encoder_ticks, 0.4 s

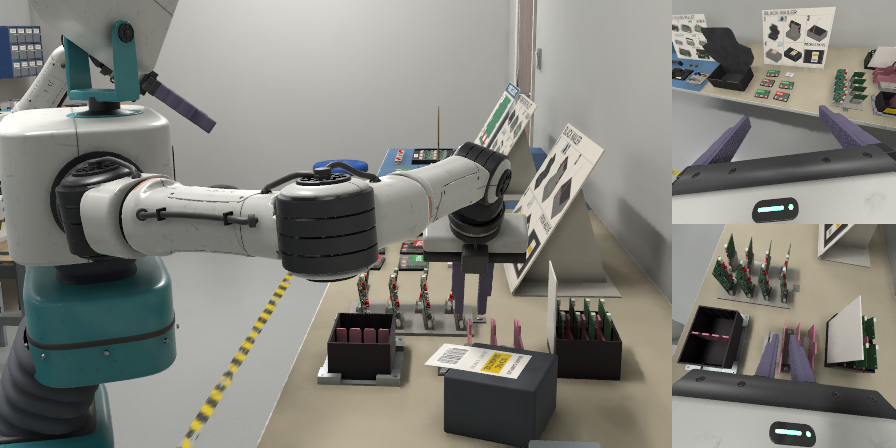R joints 97 58 -95 99 -69 58 -29, 534 -178 98, 24 53 -81, 90 -43 -1, 20. L joints 111 121 -41 140 -61 91 24, 264 387 316, 79 -5 -61, -6 -100 0, 128. Torso joints 311. Base. Camera 16 -1184 474, 30 93 -22, 95 -31 -2
3151,2710,967,3170,1259,2713,1717,20,3314,3429,1584,3639,1356,3079,2318,128,311,0,0,2048

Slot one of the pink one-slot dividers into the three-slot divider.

3147,2711,964,3174,1251,2706,1721,20,3313,3429,1584,3639,1356,3079,2318,128,311,0,0,2048
